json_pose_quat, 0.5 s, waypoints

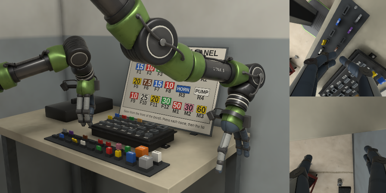R 568 -399 5, 0 0 -100, 100 0 0, 126, tips 0 -75 146, 12 74 147, -12 74 147. L 415 35 72, -6 -5 -100, 86 51 -8, 7, tips 0 13 146, 12 -12 146, -12 -12 146. Base. Camera -225 -773 376, 73 64 -22, 66 -75 -1
{"right": {"position": [0.568, -0.399, 0.005], "rotation": [0.001, -0.707, -0.707, 0.000], "gripper": 0.126, "thumb": [0.000, -0.075, 0.146], "index": [0.012, 0.074, 0.147], "middle": [-0.012, 0.074, 0.147]}, "left": {"position": [0.415, 0.035, 0.072], "rotation": [0.012, -0.494, -0.869, 0.036], "gripper": 0.007, "thumb": [0.000, 0.013, 0.146], "index": [0.012, -0.012, 0.146], "middle": [-0.012, -0.012, 0.146]}, "base": [0.000, 0.000, 0.000]}

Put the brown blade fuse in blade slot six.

{"left": {"position": [0.406, 0.034, 0.043], "rotation": [0.024, -0.388, -0.920, 0.054], "thumb": [0.000, 0.013, 0.145]}}
